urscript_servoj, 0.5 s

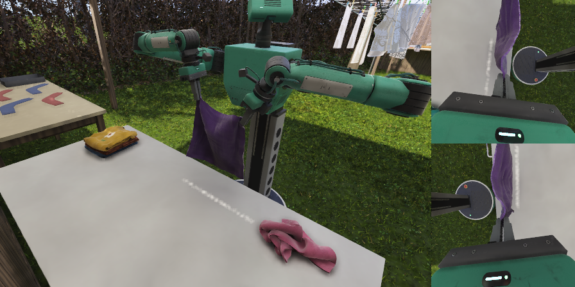R joints 106 32 -85 114 111 -85 -14, 468 -40 1181, -3 21 -98, 99 12 -1, 4. L joints 100 62 -87 122 115 -75 -34, 470 190 1143, -2 -45 -89, -100 6 -1, 3. Torso joints 682. Base. Camera 1099 567 1461, -68 -54 -49, -64 77 3
servoj([1.8473, 0.5603, -1.4895, 1.9821, 1.9309, -1.4795, -0.2424]) # right
rq_move(245) # right
servoj([1.7443, 1.0792, -1.5168, 2.1227, 2.0000, -1.3026, -0.5957]) # left
rq_move(248) # left
set_torso([0.682])
set_base([0.000, 0.000, 0.0000])

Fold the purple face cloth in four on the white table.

servoj([1.8084, 0.5627, -1.5297, 2.0748, 1.8417, -1.3987, -0.0578]) # right
rq_move(254) # right
servoj([1.8240, 1.0625, -1.5475, 2.1846, 1.9040, -1.4801, -0.4384]) # left
rq_move(255) # left
